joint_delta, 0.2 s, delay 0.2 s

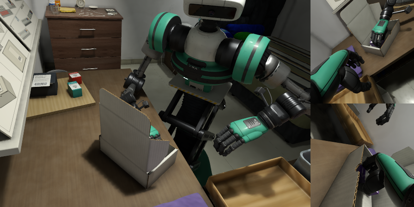R joints 26 17 -27 107 61 -66 -59, 478 29 791, 29 32 -90, 2 94 34, 35, tips 15 21 124, 21 71 125, 4 71 126, -13 73 122, -27 68 110. L joints -19 63 38 135 92 -66 -14, 395 261 920, 5 -17 -98, -74 65 -16, 57, tips 15 -11 124, 22 -84 126, 4 -83 126, -12 -83 121, -28 -85 109. Torso joints 192. Base. Camera 976 294 1402, -73 -40 -56, -54 83 11

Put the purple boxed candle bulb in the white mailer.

R508483483481483511502485t500514497i501494499m500496499r500498500l500500500 L500501499499500501500499t500500500i500500500m500499499r500500500l499500500 B500500500
